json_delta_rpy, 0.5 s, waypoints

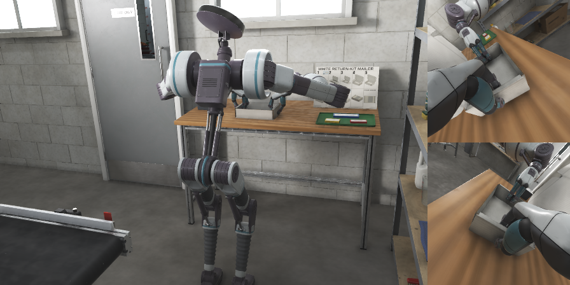R 745 -141 854, 1 9 -100, 7 99 9, 7, tips 22 50 151, 30 77 153, 6 77 153. L 759 117 865, -1 -4 -100, 7 100 -4, 7, tips 22 -44 152, 30 -71 154, 5 -71 154. Base. Camera -1723 -639 1519, 88 34 -33, 34 -94 -5

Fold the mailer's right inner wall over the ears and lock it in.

{"right": {"position": {"x": -0.7, "y": 1.9, "z": -4.0}, "rotation": {"roll": -13.0, "pitch": 1.0, "yaw": -0.1}, "grip": 0.00, "thumb": {"thumb_x": 2.8, "thumb_y": 19.4, "thumb_z": -7.8}, "index": {"index_x": -0.1, "index_y": -12.6, "index_z": -4.3}, "middle": {"middle_x": 0.3, "middle_y": -6.6, "middle_z": -2.5}}, "left": {"position": {"x": 0.0, "y": -1.0, "z": -3.6}, "rotation": {"roll": 0.3, "pitch": 0.3, "yaw": -0.2}, "grip": 0.00, "thumb": {"thumb_x": 1.3, "thumb_y": -23.4, "thumb_z": -9.0}, "index": {"index_x": -0.7, "index_y": 13.9, "index_z": -5.2}, "middle": {"middle_x": 0.8, "middle_y": 10.8, "middle_z": -5.4}}, "base": {"forward": 0.1, "left": 0.1, "turn_left": 0.0}}
